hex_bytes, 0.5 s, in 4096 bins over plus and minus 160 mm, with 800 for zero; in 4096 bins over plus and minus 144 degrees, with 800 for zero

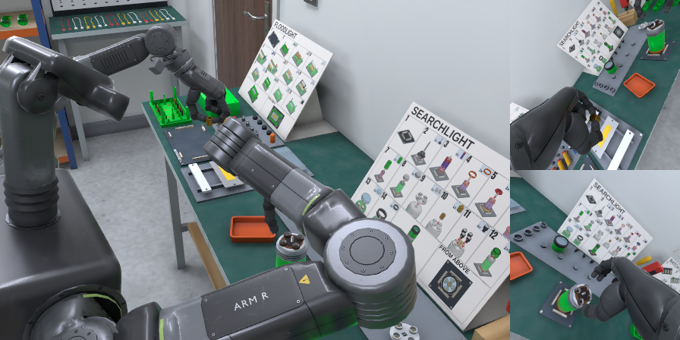R 66 553 712, 5 100 2, 93 -6 38, 56, tips 15 11 124, 24 82 125, 6 82 125, -10 40 66, -21 39 60. L -111 526 1059, 0 100 0, -99 0 14, 4, tips 16 -34 106, 18 -60 108, 6 -45 63, -11 -43 56, -22 -42 51. Base. Camera 1533, 0 53 85, 100 0 0

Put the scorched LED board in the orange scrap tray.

7FD7E79908058057F875E7FF8378007F77D37FC8007DA7FD800800800800800800800800800800800800FFF800800800800800800800800800800800800800800800800800800
